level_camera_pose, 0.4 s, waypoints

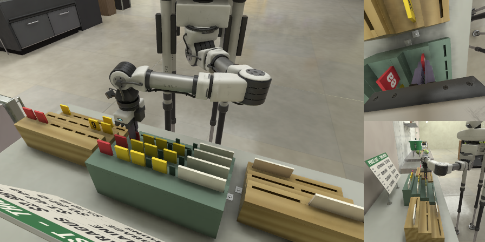R -161 514 547, -1 100 0, 35 0 94, 5. Base. Camera 623, 1 64 77, 100 -1 0
R460628387499600500535500594005 B500500500

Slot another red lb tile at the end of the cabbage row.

R460629387499600500535500594025
